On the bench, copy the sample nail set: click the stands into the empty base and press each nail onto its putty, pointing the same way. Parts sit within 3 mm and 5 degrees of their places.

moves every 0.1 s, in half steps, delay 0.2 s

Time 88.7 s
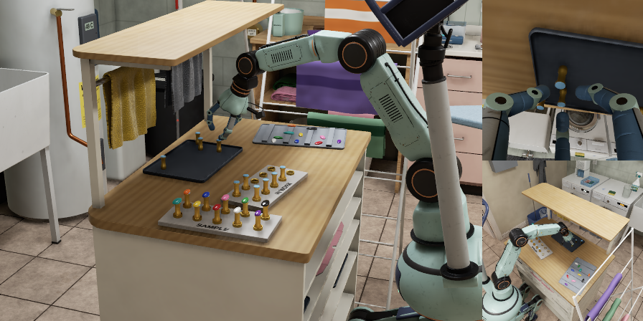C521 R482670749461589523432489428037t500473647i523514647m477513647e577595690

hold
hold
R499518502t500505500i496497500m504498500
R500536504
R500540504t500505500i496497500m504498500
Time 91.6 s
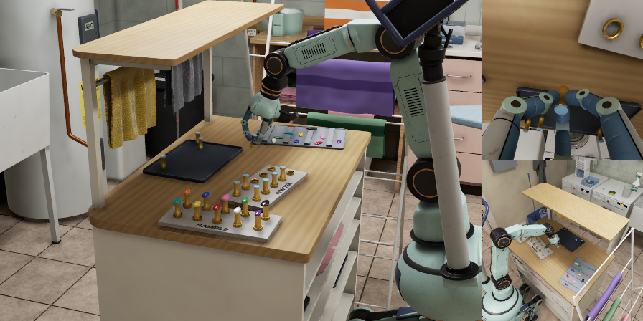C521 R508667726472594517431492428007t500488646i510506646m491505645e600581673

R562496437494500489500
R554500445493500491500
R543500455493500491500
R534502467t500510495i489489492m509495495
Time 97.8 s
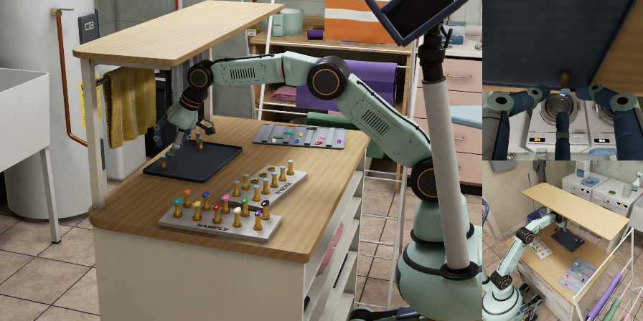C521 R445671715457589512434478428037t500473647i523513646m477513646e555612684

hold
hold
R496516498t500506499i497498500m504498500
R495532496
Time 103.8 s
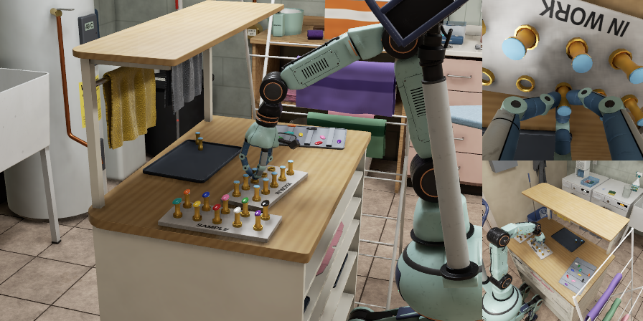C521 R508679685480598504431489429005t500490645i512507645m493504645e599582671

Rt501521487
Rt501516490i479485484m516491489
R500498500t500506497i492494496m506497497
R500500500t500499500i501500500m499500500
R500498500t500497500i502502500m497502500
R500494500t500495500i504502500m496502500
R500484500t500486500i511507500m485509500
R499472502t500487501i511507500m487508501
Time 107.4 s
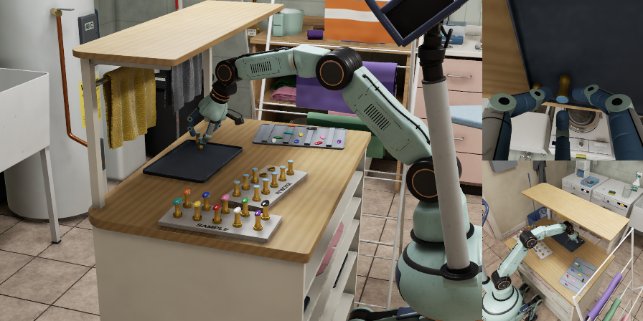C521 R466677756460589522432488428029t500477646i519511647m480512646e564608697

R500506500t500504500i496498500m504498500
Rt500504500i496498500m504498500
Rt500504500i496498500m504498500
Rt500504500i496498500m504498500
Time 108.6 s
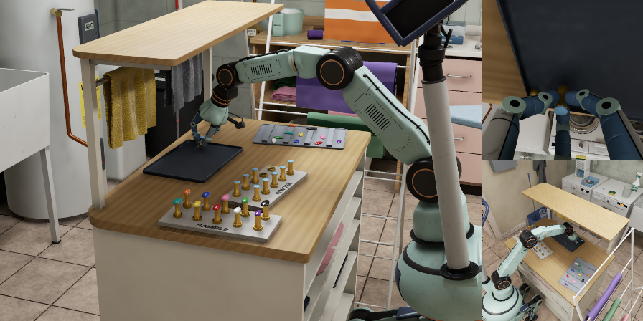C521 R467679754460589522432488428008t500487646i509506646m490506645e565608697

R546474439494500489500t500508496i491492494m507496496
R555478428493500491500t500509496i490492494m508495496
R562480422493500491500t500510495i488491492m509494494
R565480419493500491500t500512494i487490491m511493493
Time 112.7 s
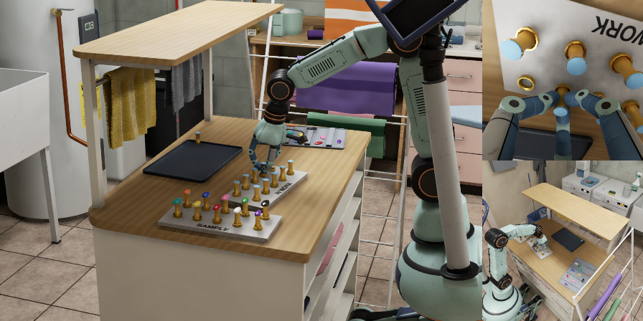C521 R514679696482598513430496428006t500488645i508505645m491506645e602581671

hold
R499498502t500512494i487489491m511492493
R499500502t500501500i499500500m501500500
R500498500t500498500i502501500m498501500
R500496500t500496500i503502500m496502500
R500484500t500489500i511506500m490505500
R499472502502500501500t500486500i514508500m487507501
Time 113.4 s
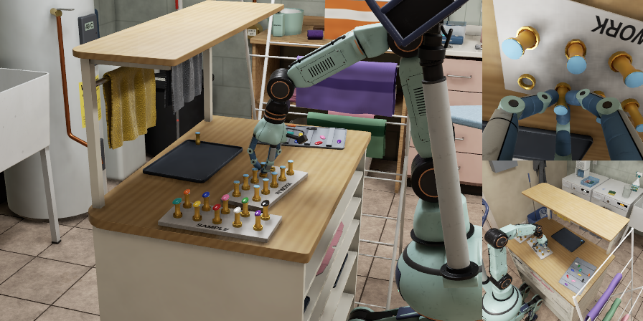C521 R514678696482598513430496428010t500485646i511507646m490507646e602580671

R493464512503500503500t500491500i511506500
R483460525505500509500m494503501
R469468547506500511500t500500501
R456480566508500512500i500500501
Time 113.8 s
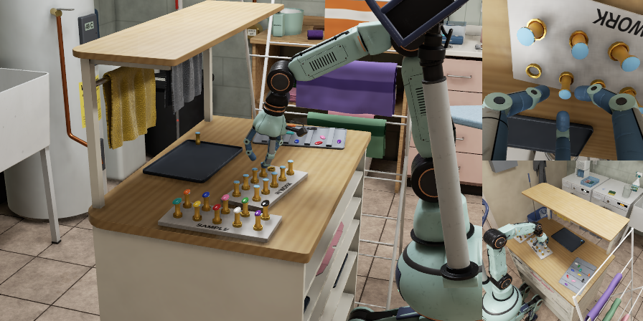C521 R513671698480597514430496428037t500473646i523513646m478513646e604580671

R449496578506500511500
R445506581503502508500
R444512585504502506500
R444514585
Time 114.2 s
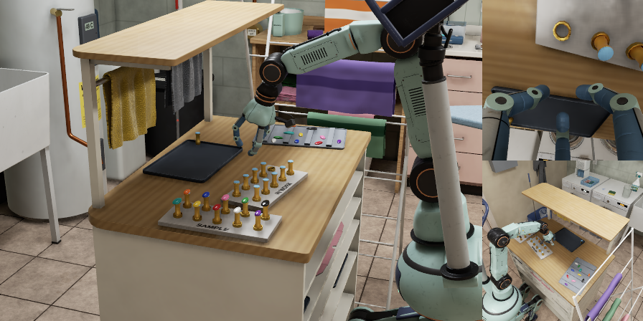C521 R503668712472594518431493428038t500473647i524514647m477513646e599581672

R443512586503500503500
R444508585503500503500
R442504584502500505500
R442502584
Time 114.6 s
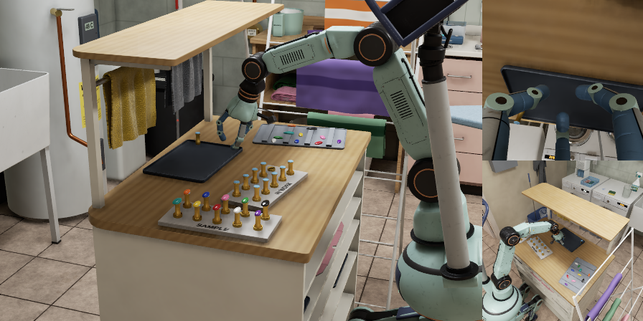C521 R490670731470593519431493428038t500473647i523514647m477513646e585588680

R444504585503500503500
R445504583503500503500
R447500577503500503500
R451500573503500503500
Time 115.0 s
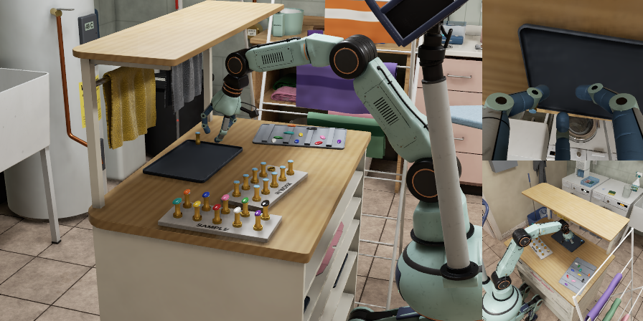C521 R478671749468593520431492428038t500473647i523514647m477513646e572599691

R458500562502500505500
R464500552
R473498538
R480500526
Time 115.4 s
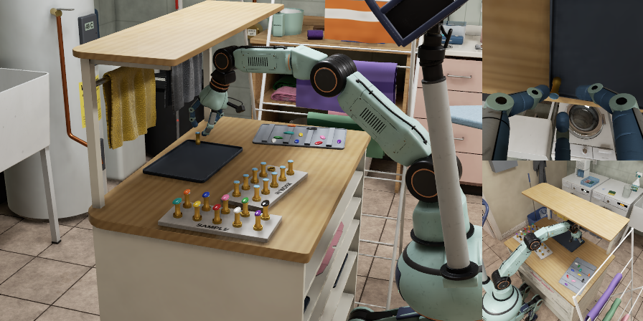C521 R468671763467592521431491428038t500473647i523514647m477513646e562614702

R489500515
hold
hold
hold
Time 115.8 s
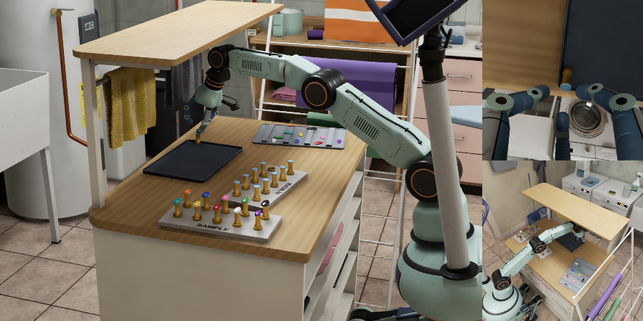C521 R464671769466592521431491428038t500473647i523514647m477513646e557626708

R499516497t500506500i495497500m504498500
R499532497
R499536497t500506500i495497500m504497500
R499534497t500506500i495497500m504497500
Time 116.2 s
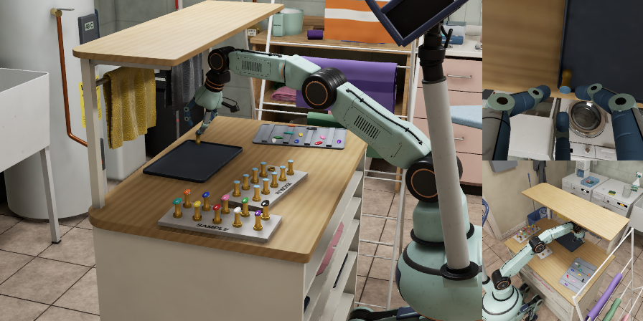C521 R464673769466591521431491428033t500476647i522513647m479513647e557625708

R500524500t500506500i495497500m504497500
R500514500t500506500i495497500m504498500
Rt500506500i495497500m504498500
R500502500t500506499i495497499m504498500
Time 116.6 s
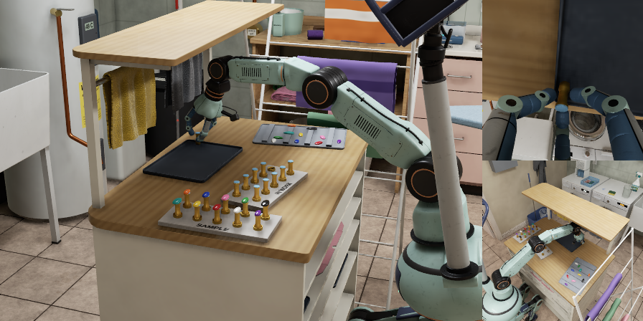C521 R463680769466591522431491428020t500483647i516509647m483509647e557624707

Ri495497499m504498500
Rt500501500i499499500m505497500
Rm505497500
Rt500504498i495496497m504498497
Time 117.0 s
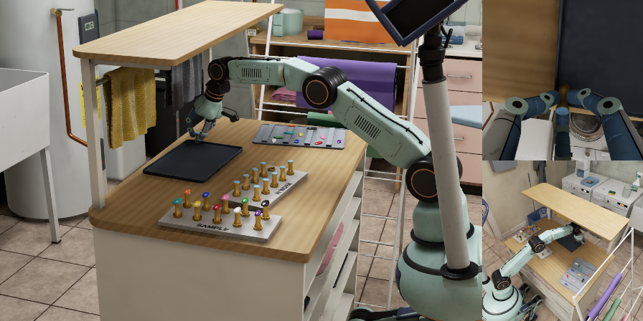C521 R463680769466591521431491428011t500488647i512507647m487508647e557624707

Rt500510495i488493493m509495494
R501500498i488493493
R508490492
R516478483i489492493m508495495
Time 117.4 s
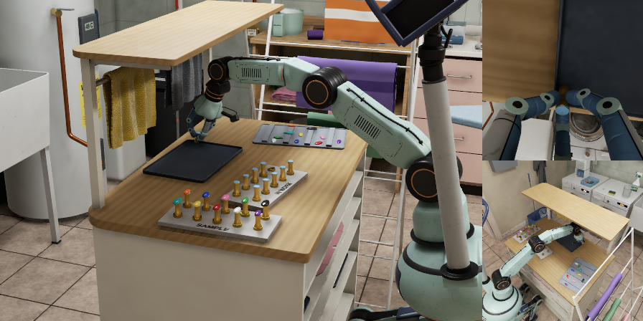C521 R464680769466591521431491428008t500489646i511507647m489506646e557624707

R526476470499500497500t500509495
R537478459498500495500
R549480447496500494500
R558482436494500493500i489491493m509495495
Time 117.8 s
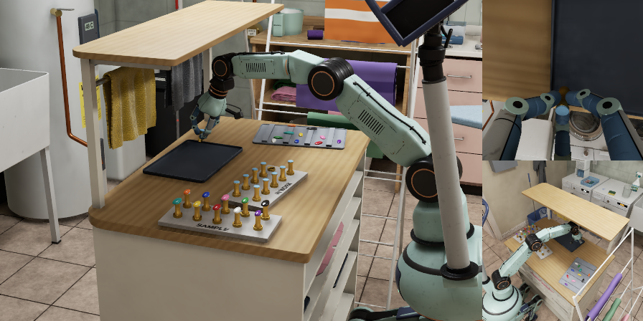C521 R468676764467592521431492428007t500489646i510507646m489506646e560617704

R564486427495500491500t500511495i487490492m511494494
R567490426495500491500t500512494i486489491m512493493
R569490425495500491500t500513493i485488490m513492492
R570490424495500491500
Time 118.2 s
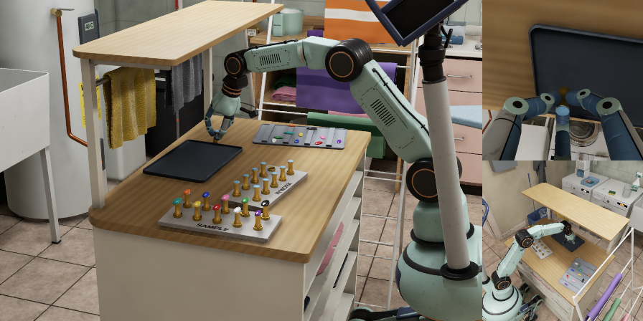C521 R481673750471594519431493428007t500489646i510507646m490506645e570602694

R569488425495500491500
R567486425492500492500
R567484425492500492500
R566482428495500491500
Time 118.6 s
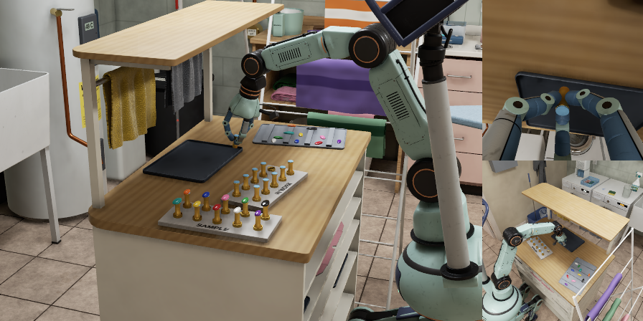C521 R497671733476596516430494428007t500490646i510507646m490506645e583590684

R562482433495500491500
R557486438495500491500
R548490444495500491500
R540494454494500493500
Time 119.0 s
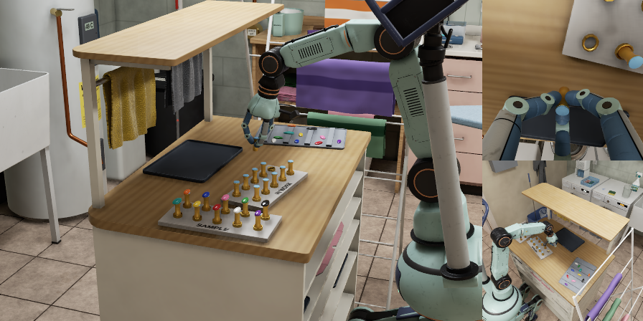C521 R512667718481597512430495429007t500490646i510507646m490506645e597582675

R532498466
R522500475t500511494i488489491m510494494
R510500487499500497500t500509495i490490493m507496496
R503502497
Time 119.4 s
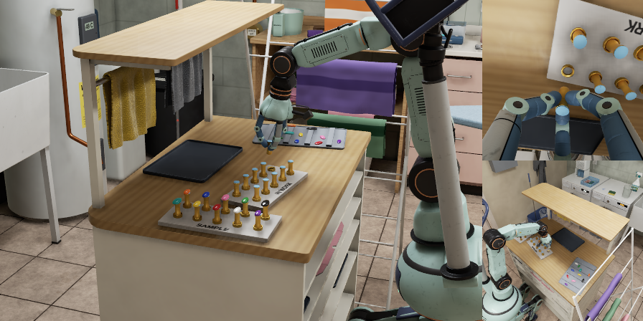C521 R520666708484598510430496429007t500490646i510507646m490506645e606580670

hold
Ri490490493
R500502500t501511494i488489492m510494495
R500516500t501517491i482485487m516490490
R499530502t501517490i481485485m517490489
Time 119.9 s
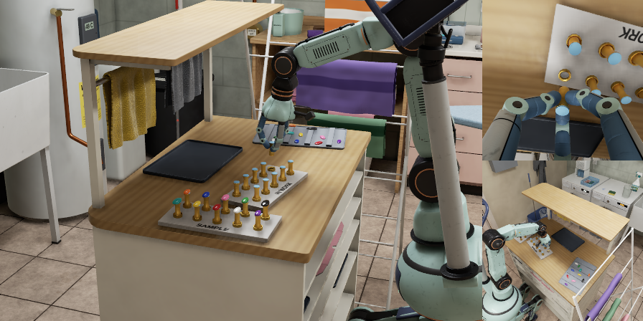C521 R521666707485598510430496429007t500489646i510506646m489506645e607579670

R499536502t501517490
R502536501t501517490
R502528501
R500518500
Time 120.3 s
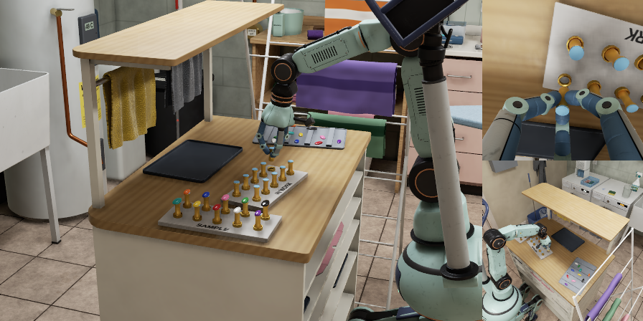C521 R521671708485598509430496429006t500490646i510506646m490506645e605580671

R498514499
R500514500
R502512501
R500512500
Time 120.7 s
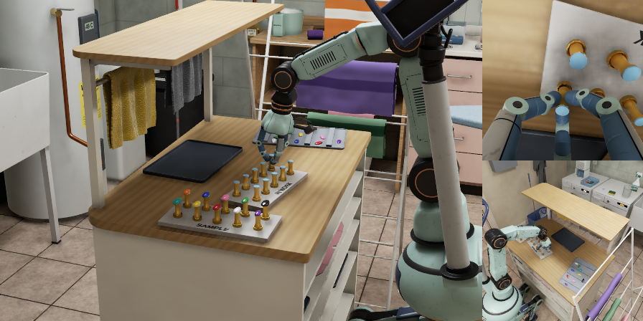C521 R521677708485598510430496429006t500490646i510506646m490506645e603580671

R500512500t501518489i480484484m518489488
R500512500t501520487i478482482m520488486
R500512500t501522486i475481479m523486484
Rt501523485i474480477m524486482
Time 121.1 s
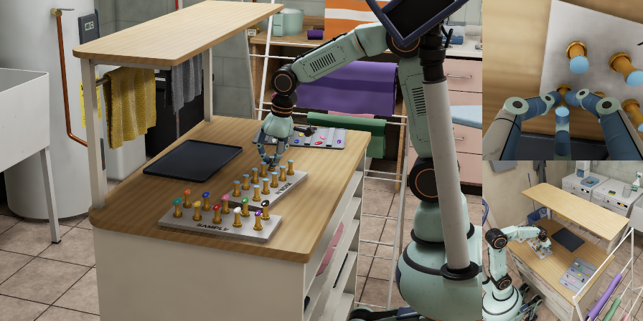C521 R521678708485598510430496429006t500490646i510506646m490505645e603580671

Rt501523485
Rt501523486
hold
R500500500
R500494500
R500492500
Rt501521486i476482480m521487485
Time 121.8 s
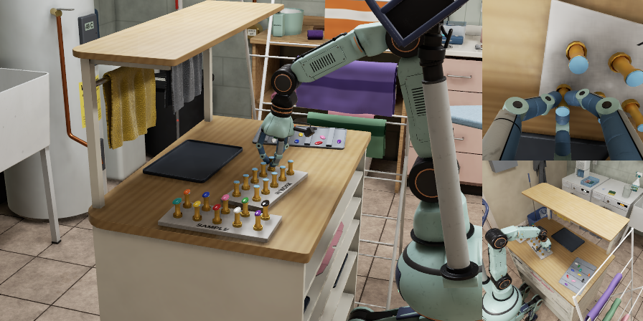C521 R521678708486598509430496429006t500490646i510506646m490506645e603580671

R500494500500500500500t501524484i474481477m523485482
Rt501524484
Rt501518489i479485484m518489488
R502496501t500506497i492494496m506496497
R502498501t500499500i501500500m499501500
R500498500t500497500i503501500m497501500
R500494500t500495499i504502499m496502499
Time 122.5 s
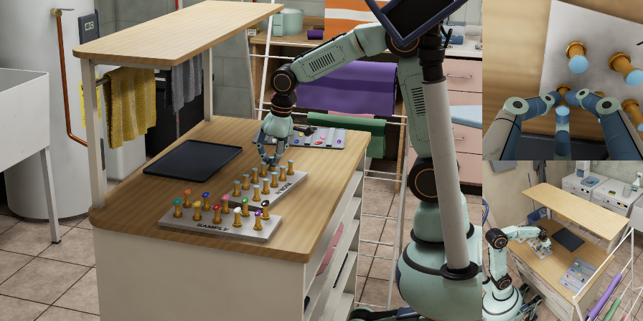C521 R521678708486599509430497429007t500490646i510506646m490506646e603580671

R500482500t500484500i512507499m487507500
R503472503
R507466518499500497500t500490501i509505501m492505501
R516468538496500494500i504502501
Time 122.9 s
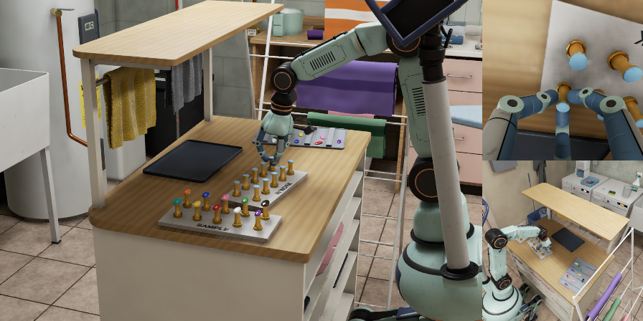C521 R521676708486599509430497429018t500483646i515509646m485509645e603580671

R524478560493500491500
R532490577492500488500
R533500580494500489500
R530508572495500491500
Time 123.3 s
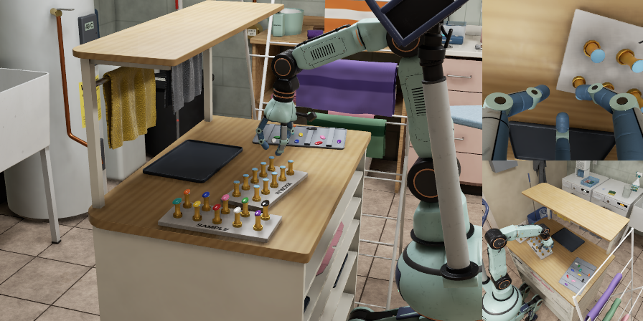C521 R524669715490599507430497429038t500473647i524513647m477513646e603580672

R524512560495500491500
R520516550495500491500
R514520534
R508518521499500497500
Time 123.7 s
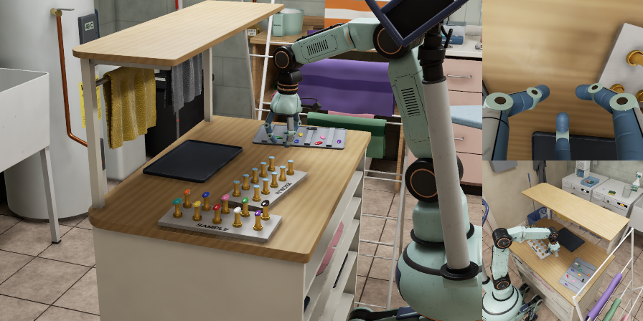C521 R531671731497600501430499429038t500473647i524513647m477513646e597583678

R505510509
hold
hold
R500500500
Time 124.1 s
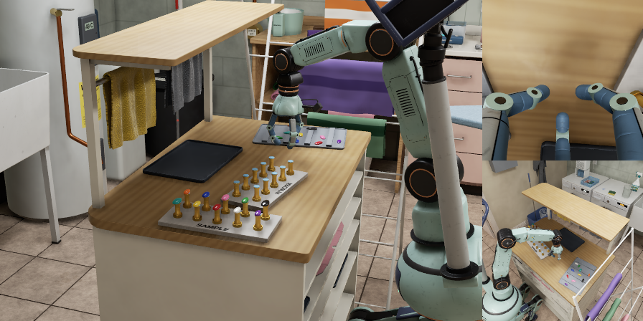C521 R533674737500600500430499429038t500473647i524513647m477513646e594584681

hold
Rt500492503i507504503m493504503
Rt500477505i522513505m478513505
Rt500459503i534520503m464521503
Rt500456498i537522498m463521498
Rt500470496i529517495m471517495
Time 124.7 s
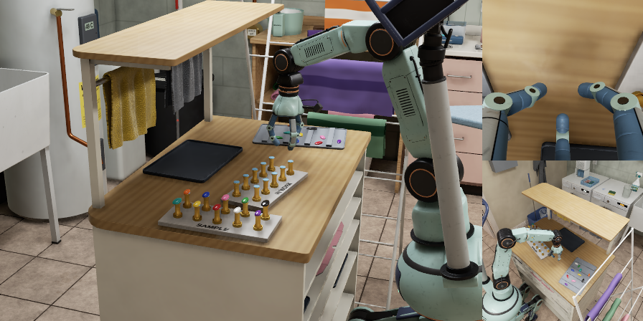C521 R533674737500600500430500429054t500464650i531517650m470517649e594584681

Rt500483495
Rt500492497
hold
hold
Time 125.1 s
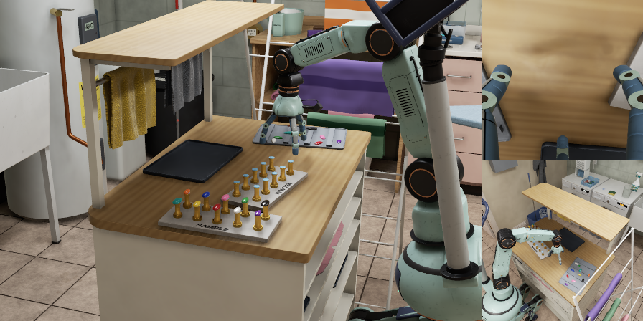C521 R533674737500600500430500429137t500423648i566538648m434538648e594584681

R507498518502526496500t500505501i496498500m504498500
R516496539501552494500t500515501i490494500m510494500
R520498550501562494500m510494500
R522498551503566493500t500510499i491495499m509494499
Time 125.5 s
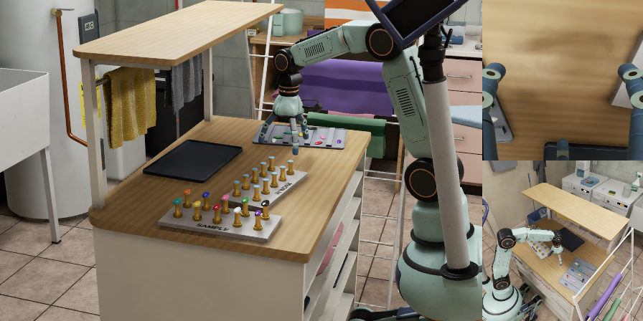C521 R534674738501600500424501435142t500418646i570540647m430540647e594585682

R523496552504568491500t500505499i491495499m509494499
R521496553503564493500t500504500i491494500m510494500
R522496555505564493500t500505500i490494500m511494500
R523496553506566492500t500506500i489494500m511494500
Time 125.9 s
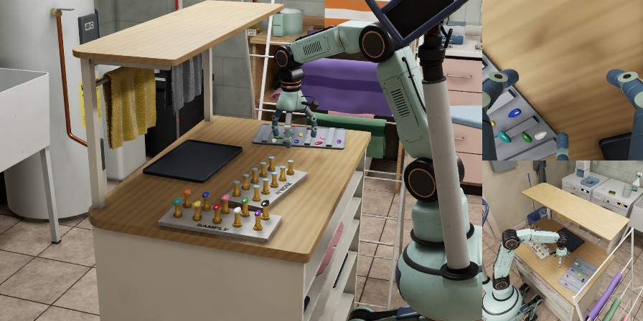C521 R539673749506600500403506478116t500433647i557533647m443533646e591587687

R523496553508566491500t500508500i490494500m511494500
R522498555508564491500t500508500i490494500m511494498
R524496556510566491500t500509500i490494495m511494494
R524496556510566491500t500509500i490494492m510494491
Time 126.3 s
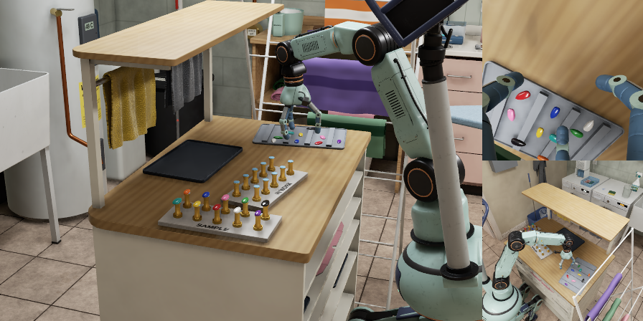C521 R544672761512599499405512528093t500440647i545526647m456525646e588591695

R524496556512564492500t500509500i488493487m511493488
R524498556512564492500t500511496i489494490m510494491
R523496553512564492500t500512492i490494494m509495495
R522496555515564491500t500512489i491495498m509495499
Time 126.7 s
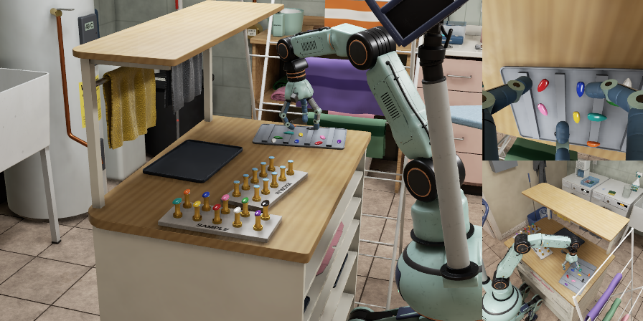C521 R549671774518598499431513571065t500451647i532518639m469517638e586596703

R522496555517564492500t500512489i495497499m505498499
R522498555517564492500t500510493i495497500m504498500
R523498553517562492500t500508497
R523498553517564490500t500506499i498499500
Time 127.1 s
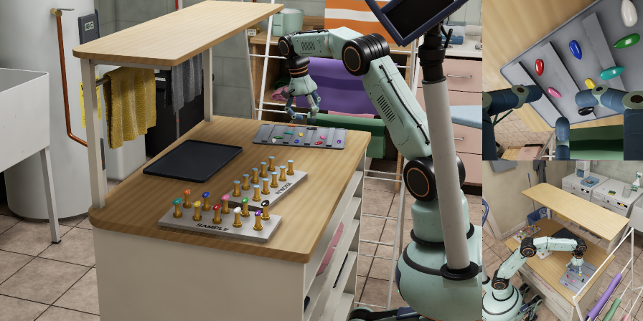C521 R554670786523597499475507596038t500466636i521512633m480512633e584603713

R522496551519564491500t500505500m501499500
R521496548519562491500t500505500
R517498540516552494500t500503500i498499499m502499499
R514500532513540495500t500504498i495497497m505497497
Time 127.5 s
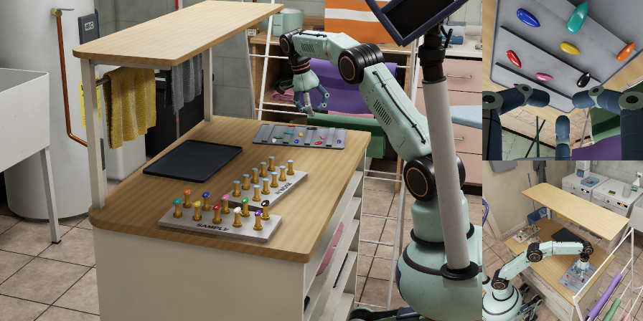C521 R559669798529596499523494597029t500475633i519511633m481511633e583612723

R507500518509522495500t500501500i500500499m500501500
Ri501501501m499501501
hold
R500498500500500500500
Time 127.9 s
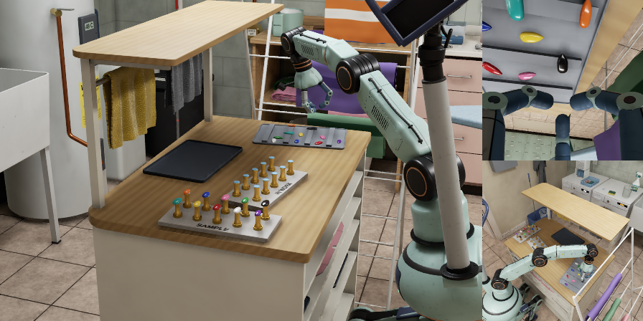C521 R562669805532595498550484585022t500480632i516509631m484509631e583620730

hold
hold
R500516500
R500530500
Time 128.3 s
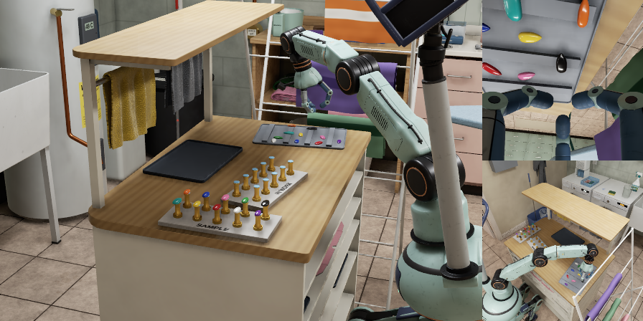C521 R562669805533594499551484585025t500479633i518510633m482511633e583621730

R500534500
R500532500
R498528499
R498522499
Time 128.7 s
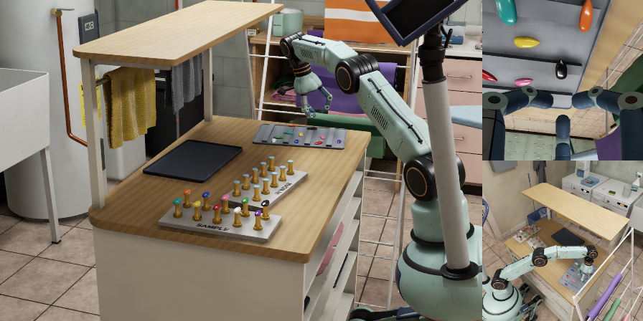C521 R562674805533594498551484585025t500479633i518511633m482511633e583620730

R500510500
hold
R500500500
hold
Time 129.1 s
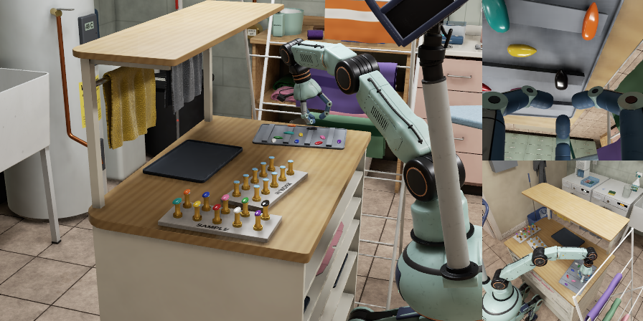C521 R562679805533594499551484585025t500479633i518511633m482511633e582620729

R500502500
R501512498
R501524498
R499526497
R498522499
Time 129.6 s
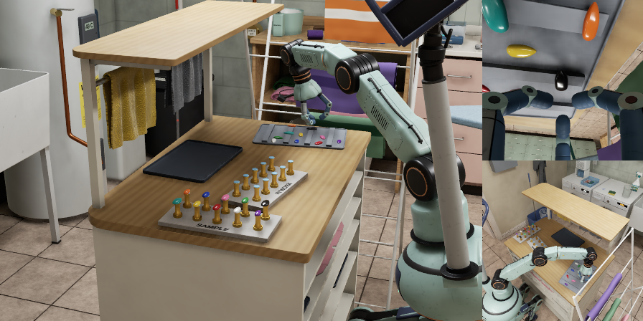C521 R562680805533594499551484585025t500479633i518511633m482511633e582620729

R500518500
R500514500500502500500
R500506500
Ri501500500
